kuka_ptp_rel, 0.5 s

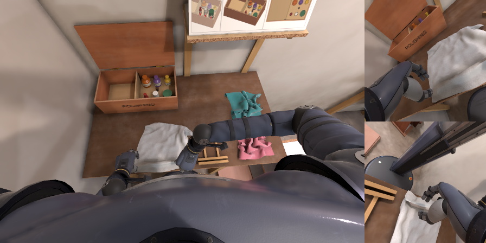R joints 41 34 -98 113 60 -56 -88, 230 -30 85, 29 22 -93, -92 34 -21, 31, tips 15 24 124, 23 70 125, 7 70 125, -10 40 66, -21 39 60. L joints -42 31 -25 125 -30 -47 57, 241 196 76, 5 0 -100, -100 -2 -5, 30, tips 15 -24 124, 23 -69 125, 6 -70 125, -10 -40 66, -21 -39 59. Torso joints 893. Base. Head -6 66. Camera 110 -6 781, 41 -4 -91, -10 -100 0

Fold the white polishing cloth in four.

R: PTP_REL {A1 0.02, A2 0.02, A3 -0.01, A4 0.08, A5 -0.17, A6 -0.13, A7 0.32}
R: GRIP(30.5)
L: PTP_REL {A1 1.35, A2 -1.02, A3 2.69, A4 0.51, A5 5.27, A6 -1.60, A7 -5.16}
L: GRIP(30.5)
